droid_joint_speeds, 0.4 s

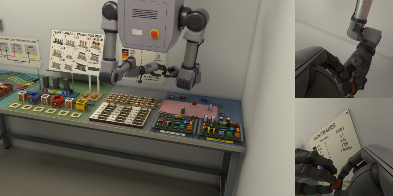R joints 3 -7 87 78 -70 -32, 441 33 161, -20 89 -40, 84 37 40, 7, tips 15 30 124, 22 61 125, 5 45 63, -12 43 55, -28 41 50. L joints -16 1 110 90 -53 -115, 421 52 174, 72 -48 -50, -3 70 -72, 33, tips 15 -23 124, 23 -71 126, 5 -71 125, -11 -40 66, -27 -38 59. Torso joints 608. Base. Camera -1357 -481 844, 85 30 -42, 35 -94 3

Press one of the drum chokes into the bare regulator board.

[0.00, 0.00, 0.00, 0.00, 0.00, 0.00, 1.00, 0.000, 0.000, 0.000, 0.000, 0.000, 0.000, 0.000, 0.000, 0.000, 0.000, 0.000, 0.000, 0.000, 0.000, 0.000, 0.04, -0.04, -0.05, -0.03, -0.01, -0.02, 0.67, 0.000, -0.003, 0.000, -0.001, 0.005, 0.000, 0.000, 0.005, 0.000, 0.000, 0.000, 0.000, 0.000, 0.000, 0.000, 0.000, 0.000, 0.000, 0.000]
